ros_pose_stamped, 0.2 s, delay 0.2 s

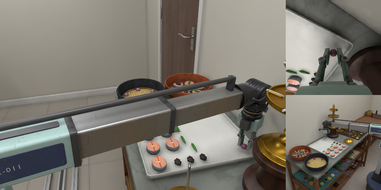R 271 -891 41, 0 -1 -100, -87 -49 0, 22. Base. Camera -326 -384 647, 86 -17 -48, -21 -98 -3
pose: {position: {x: 0.2712, y: -0.8911, z: 0.0407}, orientation: {x: 0.864, y: -0.503, z: 0.001, w: 0.003}}
gripper: {position: 0.0221}
base: {forward: 0.0000, left: 0.0000, turn_left: 0.000}

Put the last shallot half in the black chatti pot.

pose: {position: {x: 0.3377, y: -0.8383, z: 0.0748}, orientation: {x: 0.864, y: -0.503, z: 0.001, w: 0.003}}
gripper: {position: 0.0195}
base: {forward: -0.0001, left: 0.0000, turn_left: 0.000}
